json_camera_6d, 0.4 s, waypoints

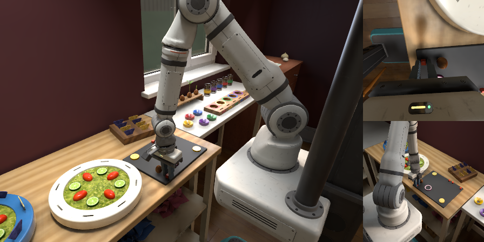R -50 201 877, 4 85 52, -81 -28 52, 17. Base. Camera 1406, 3 -89 -45
{"arm": {"position": [-0.050, 0.201, 0.877], "rotation": [-0.591, 0.445, -0.673, -0.806, -0.281, 0.521], "gripper": 0.017}, "base": [0.000, 0.000, 0.000]}

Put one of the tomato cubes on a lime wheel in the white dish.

{"arm": {"position": [-0.050, 0.198, 0.876], "rotation": [-0.594, 0.444, -0.671, -0.803, -0.282, 0.524], "gripper": 0.011}, "base": [0.000, 0.000, 0.000]}
